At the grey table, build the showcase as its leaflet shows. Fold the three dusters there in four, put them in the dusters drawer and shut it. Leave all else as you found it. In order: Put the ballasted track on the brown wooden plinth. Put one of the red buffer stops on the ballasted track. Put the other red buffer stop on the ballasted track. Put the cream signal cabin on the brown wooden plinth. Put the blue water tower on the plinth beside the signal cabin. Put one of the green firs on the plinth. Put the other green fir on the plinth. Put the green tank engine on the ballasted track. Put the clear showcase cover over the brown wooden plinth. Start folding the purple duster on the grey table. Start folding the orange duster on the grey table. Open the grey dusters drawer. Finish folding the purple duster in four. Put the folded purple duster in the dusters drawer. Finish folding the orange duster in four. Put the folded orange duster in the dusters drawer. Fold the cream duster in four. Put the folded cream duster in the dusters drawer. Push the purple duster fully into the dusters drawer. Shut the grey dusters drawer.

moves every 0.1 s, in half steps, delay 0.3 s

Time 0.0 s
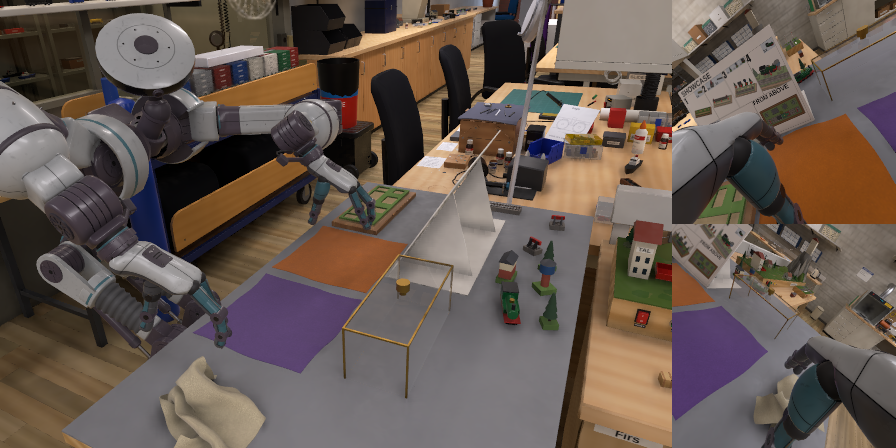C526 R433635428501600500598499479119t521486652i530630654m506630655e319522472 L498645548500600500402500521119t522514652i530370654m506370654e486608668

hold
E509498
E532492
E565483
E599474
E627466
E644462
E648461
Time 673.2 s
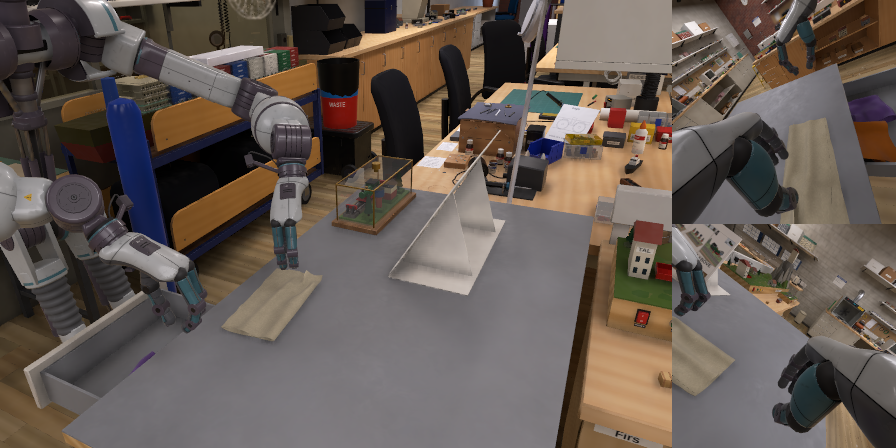C526 R427633431513599495594486469024t522537653i530581654m506582654e285557411 L468644502500600499500501600049t521477653i530407655m506407654e436586634

R456490463497504493500 L490512478500532500500
R459492464498504492500t500495501i500501500m500499500 L491512480501530502500
R463496469498504492500t499492502i500503501 L491510482501524502500e502496463
R472496474 L493508486500518500500
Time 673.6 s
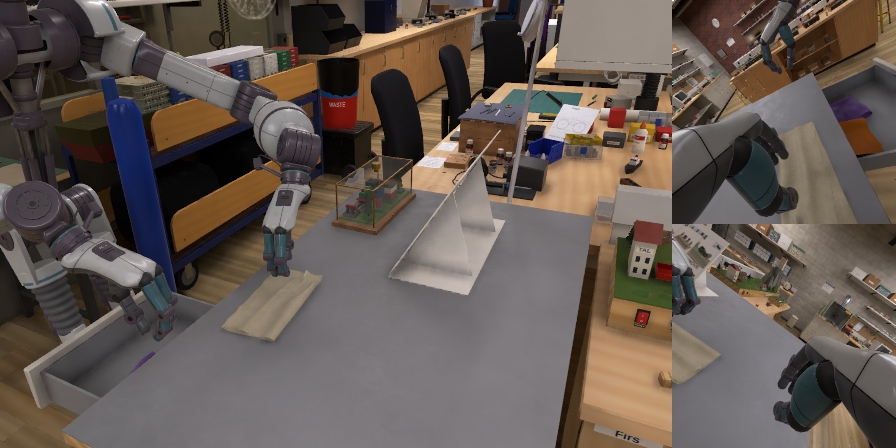C526 R417630422520598492591478466014t522544651i530577654m506580654e273554411 L465646497500600499526501597049t521477653i530407655m506407654e436587626

R483496484498502496500 L496506491500512500500
L499504498500506500500
R498500501
hold
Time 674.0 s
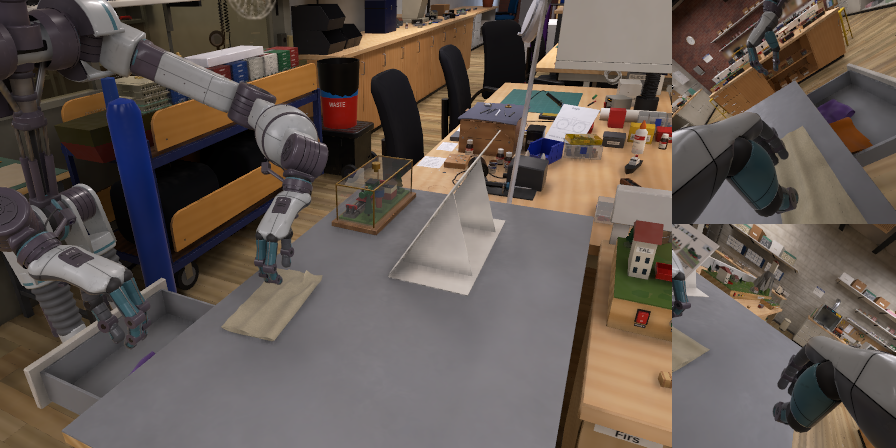C526 R411629416524597490590474464023t521536653i530580655m506580654e265552412 L464648494500600499539501592049t521477653i530407655m506407654e436587620

hold
L501500502500494500500
R500502500 L504502505500486500500
L507502510500476500500
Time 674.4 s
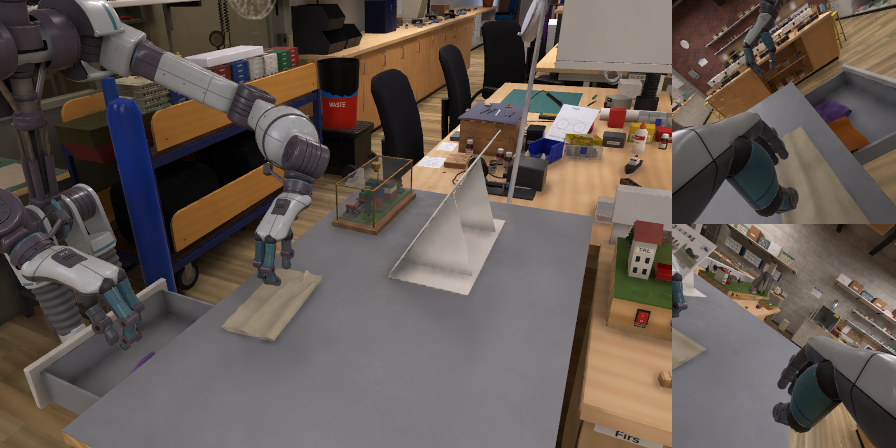C526 R411629416525596490590473464023t521536653i530580655m506580654e265552412 L464648494500600499540501592049t521477653i530407655m506407654e436587620

L509502514502470499500t500499500i500501500
L510502515500466500500t500497500i500502500
L510502517500464500500t500499500i500501500
L510504517500464500500t500499500i500501500
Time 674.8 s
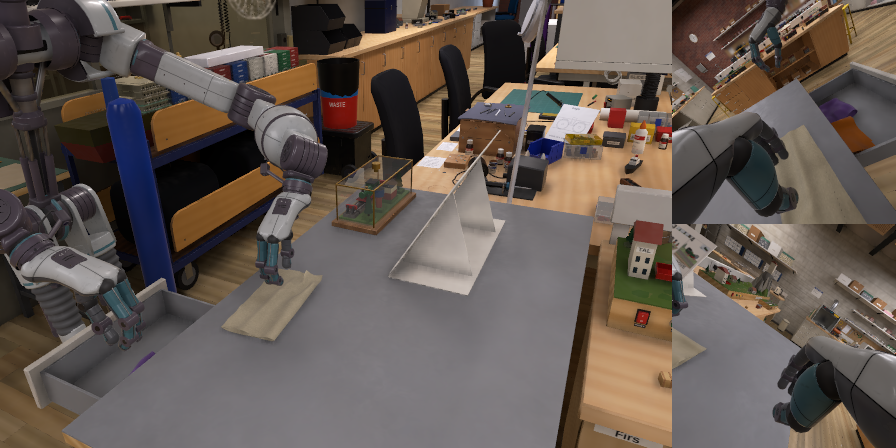C526 R411629416524596490590474464023t521536653i530580655m506580654e265552412 L465648496500600500526500597048t521476653i530408655m506407654e436588624

L510500517500462500500t500495499i500503499m500502500
L510502515500462500500t500499500i500501500e500496533
L510504517500462500500t500498500i500502500m500500501
L510504517500464500500t500502501i500499501m500501501
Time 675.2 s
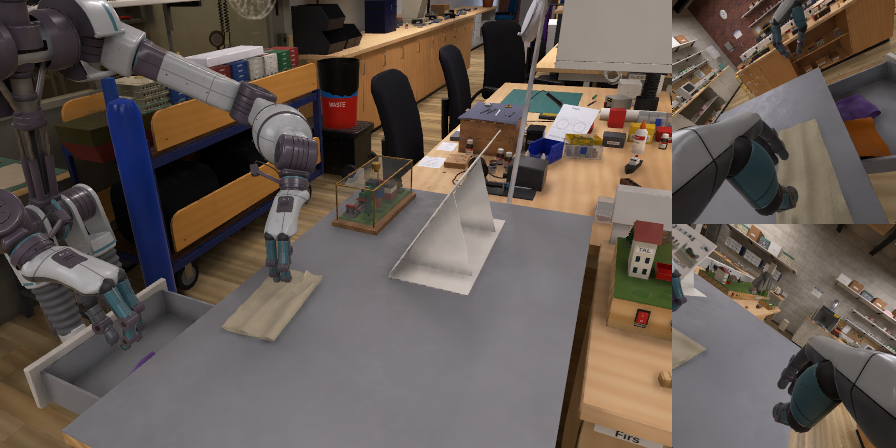C526 R411629416525596490590473464023t521536653i530580655m506580654e265552412 L468648499500600500500500600045t522474653i530410654m506408654e436588632

L510506517499462498500i500499500
L510508517499462498500m500501500
L510510515500462500500
L510510517500464500500
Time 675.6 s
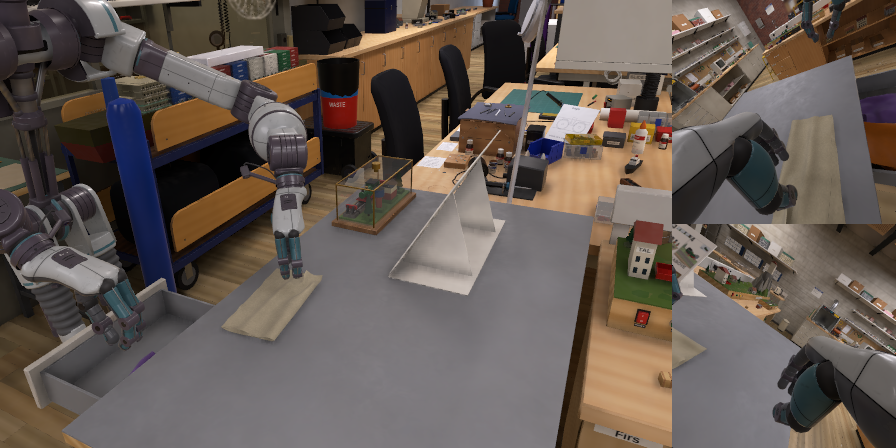C526 R411629416525596490590474464023t521536653i530580655m506580654e265552412 L470649502500600500473500596044t521474653i530410655m506409655e435589637

L510510517499464498500
L510510517501462497500
L510510515501462497500
L510512515500462500500
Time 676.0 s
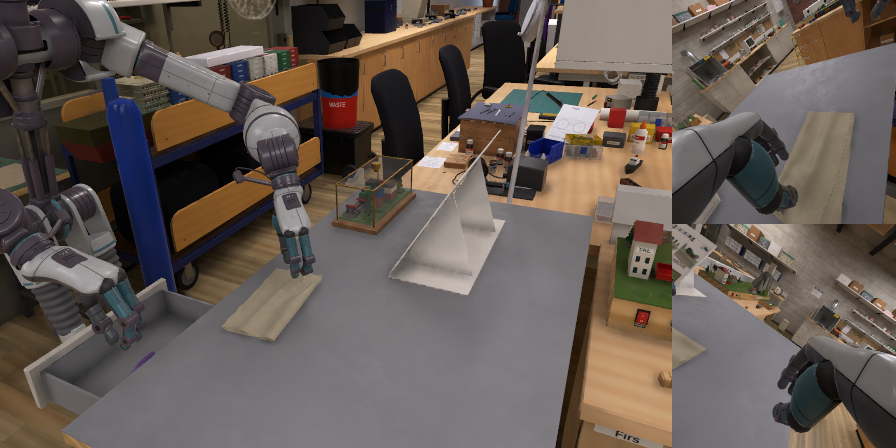C526 R411629416524596490590474464023t521536653i530580655m506580654e265552412 L472651506500600499449500586044t521474654i530410654m506410655e432592640

L510512517500464500500e489516501
L509516514500468500500
L506520513501474497500
L502530508502484499500
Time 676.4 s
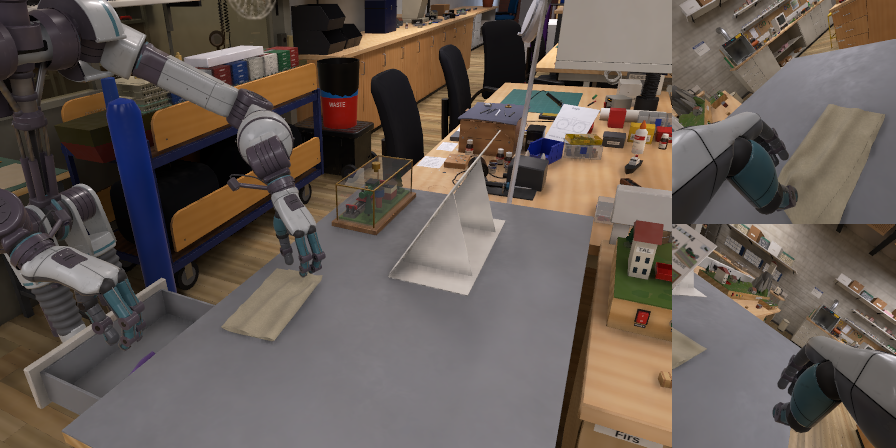C526 R411629416524596490590474464023t521536653i530580655m506580654e265552412 L474653509500600499430500571044t521474654i530410654m506410655e430597641

L502530504
L503526501
L501522502
hold
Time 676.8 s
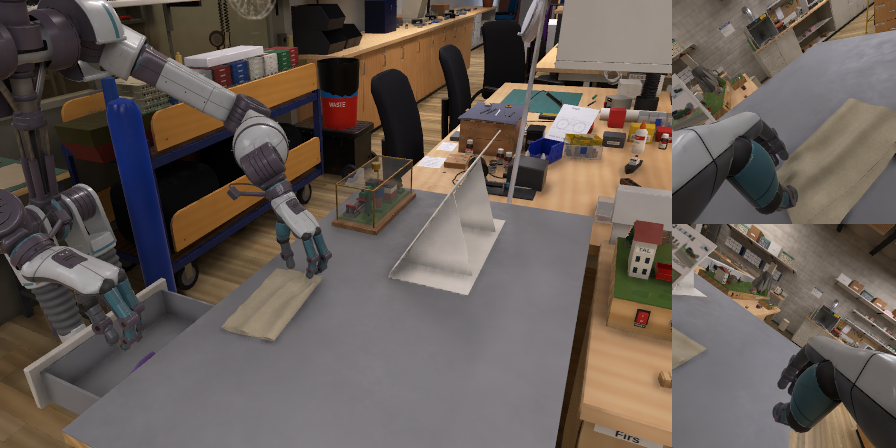C526 R411629416524596490590474464023t521536653i530580655m506580654e265552412 L475658511500600499419500559044t522474654i530410654m506410655e428600640

L501504502
hold
L500502500
hold
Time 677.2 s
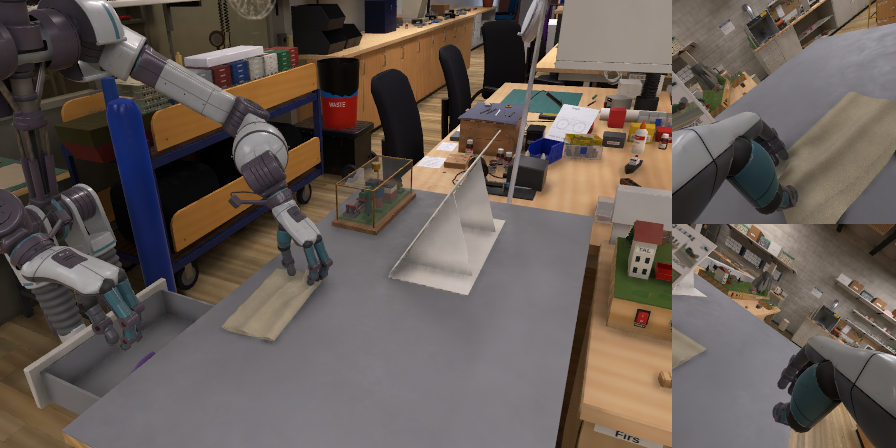C526 R411629416524596490590474464023t521536653i530580655m506580654e265552412 L475661511500600499420501559044t522474654i530410654m506410655e427601640

L500504500
L500508500
L500510500
L500508500
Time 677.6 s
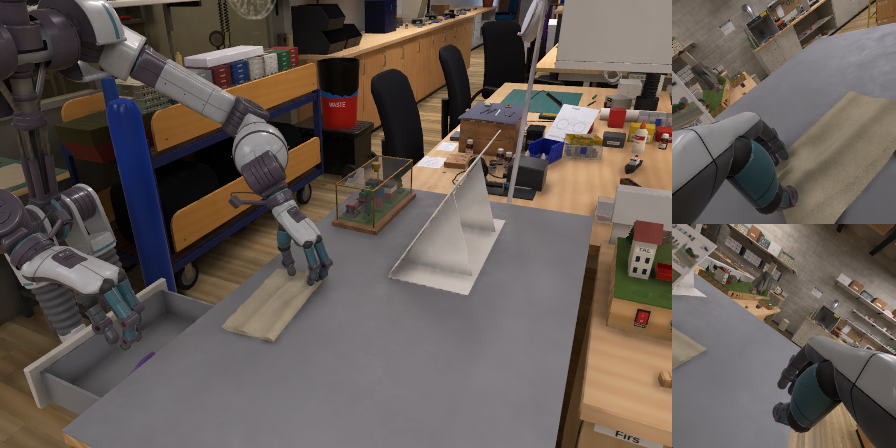C526 R411629416524596490590474464023t521536653i530580655m506580654e265552412 L475661511500600500420501559044t522474654i530410654m506410655e427601640

L500508500
hold
hold
hold
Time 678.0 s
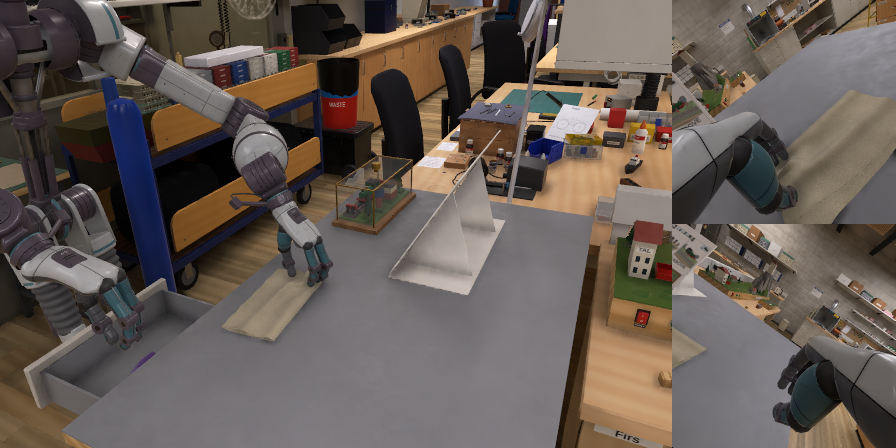C526 R411629416524596490590474464023t521536653i530580655m506580654e265552412 L475662511500600500420500560044t521474653i530410654m506410655e427602640

Lt500500499
hold
L500506500
hold
Lm500499500
Lt501500501
Lt501502501i500497501m500497500
L498506501t501503501m500496500
L497506504i500497500m500497500
L495506504t501506500i500496499m500497500
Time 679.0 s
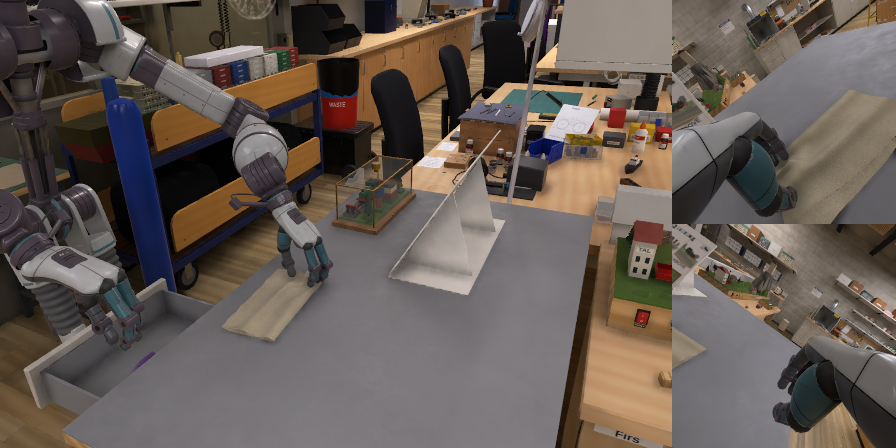C526 R411629416524596490590474464023t521536653i530580655m506580654e265552412 L475662511500600500420500559045t521475653i530409655m506409654e427602640

L494506505t501505500i500498499m500501500
Lt501510500i500495500m500497500
L495506504t500508500i500497500m500499500
L495506504t500512500i500493500m500495500
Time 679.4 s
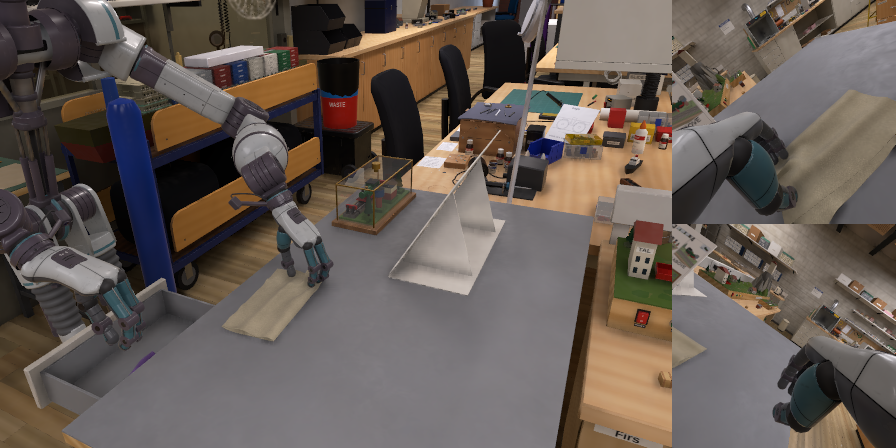C526 R411629416524596490590474464023t521536653i530580655m506580654e265552412 L475662512500600500420500560049t522475653i530406654m506405654e426602640

L495504504t500508501i500496500m500497500
L495506504t500511500i500493500m500493500
L495506504t500508501i500496501
L495506504t500511500i500493500m500492500
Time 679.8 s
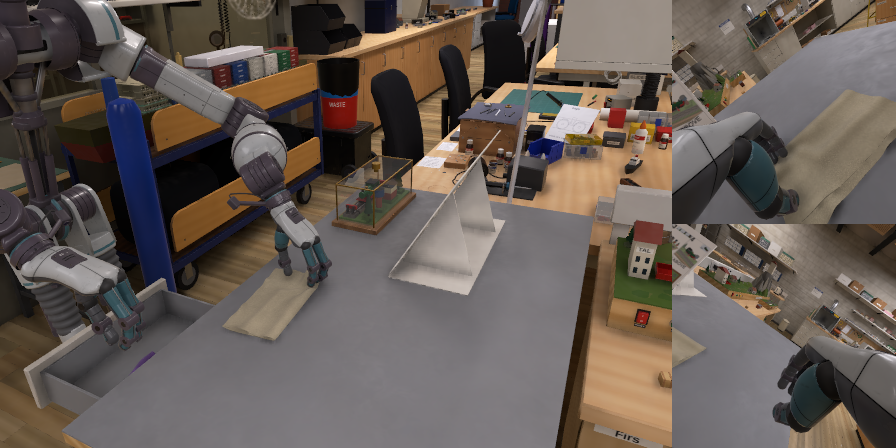C526 R411629416524596490590474464023t521536653i530580655m506580654e265552412 L474662512500600500420500560059t522482653i530401654m506403654e426602641

L495506504t500511500i500493500m500496500
Li500493500m500499500
L496506502t499508500
Lt499505500
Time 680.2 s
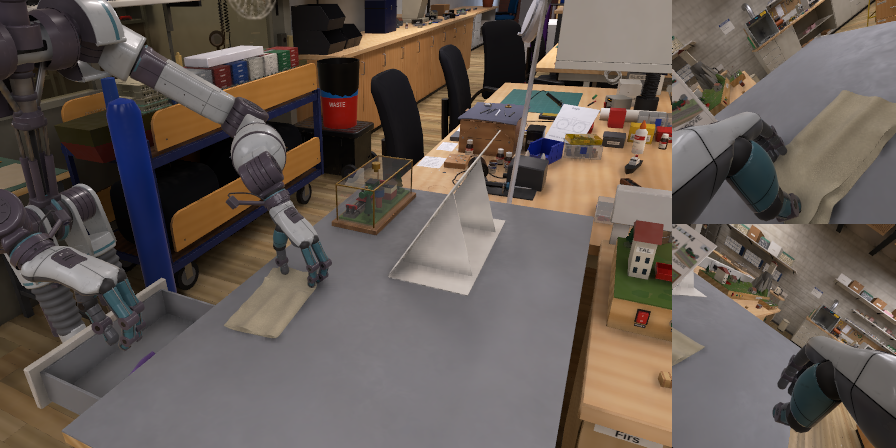C526 R411629416524596490590474464023t521536653i530580655m506580654e265552412 L473662513500600500420500559072t522489653i530397655m506396654e426602642

Lt499498500i500501500
Lt500491500i500506500m500502500
Lt500484499i500511499m500504499
Lt501481499i500512500m500505500
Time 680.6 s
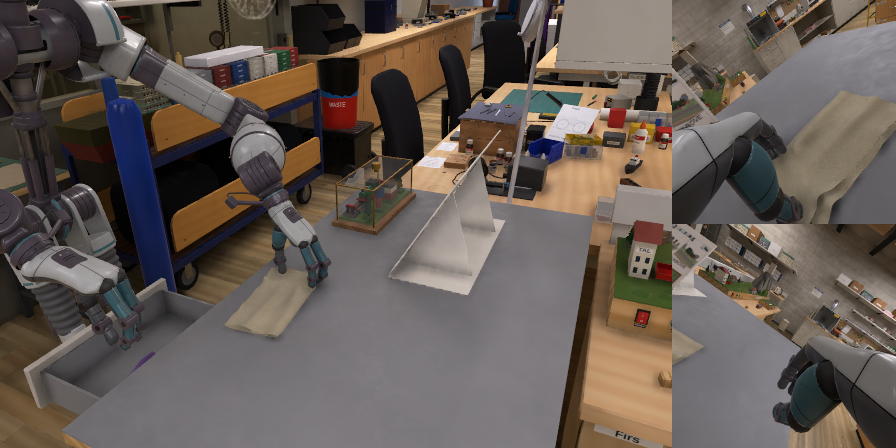C526 R411629416524596490590474464023t521536653i530580655m506580654e265552412 L472662513500600500420500559077t522493654i530394655m506396654e426602642

Lt501486499m500505500
Li500505499m500506500
Lt500498500i500504500m500506500
Lm500505500
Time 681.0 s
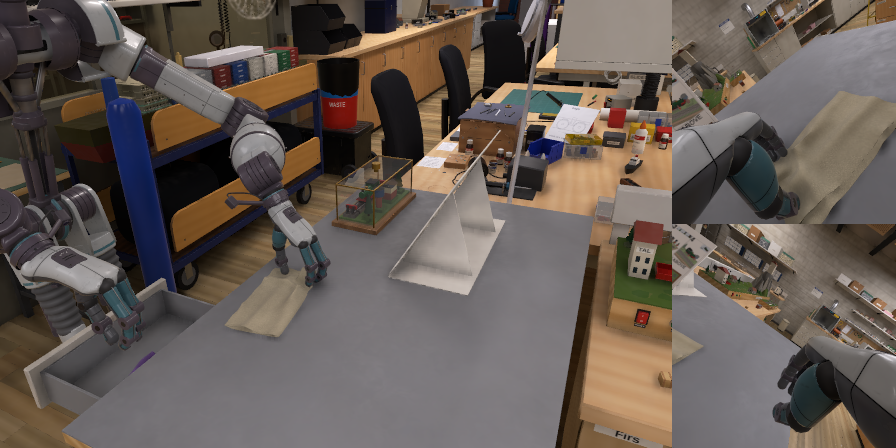C526 R411629416525596490590473464023t521536653i530580655m506580654e265552412 L472662513500600500420500559052t522476653i530405655m506401654e426602642

Lt500501500
Li500502500m500503500
hold
Li500501500
